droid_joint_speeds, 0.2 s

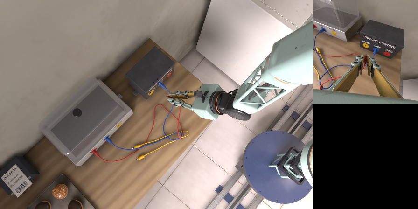R joints -25 52 130 7 -45 1, 765 312 84, 65 21 -73, 29 -96 -1, 12. Torso joints 227. Camera 613 584 1085, 18 -19 -97, -73 -68 0

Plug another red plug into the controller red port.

[0.10, 0.10, 0.01, 0.50, -0.12, 0.06, 1.00, 0.000]
